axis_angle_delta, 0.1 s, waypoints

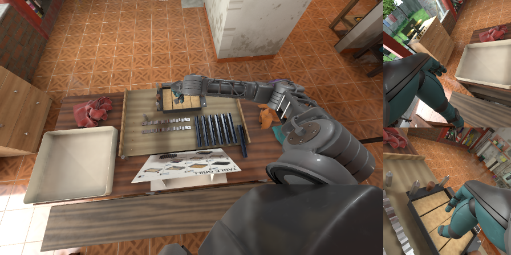R 526 -328 1021, 0 -1 -100, 97 -23 0, 20, tips 15 22 124, 15 71 125, 6 43 74, -10 40 66. L 422 476 1323, 0 0 -100, -100 0 0, 96, tips 15 12 123, 21 -106 124, 4 -106 125, -13 -107 122. Base. Head -50 68. Camera 197 -44 1658, 24 -29 -93, -77 -64 0

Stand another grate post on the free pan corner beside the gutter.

right position: 3.2 4.0 0.0; rotation: 0.00 -0.02 1.00 13.5; thumb: 0.0 0.0 0.0; index: 0.0 0.0 0.0; middle: 0.0 0.0 0.0; ring: 0.0 0.0 -0.1
left position: 0.0 0.0 0.0; rotation: -0.90 -0.40 -0.16 0.1
base: 0.0 0.0 0.0
head: 0.6 0.0
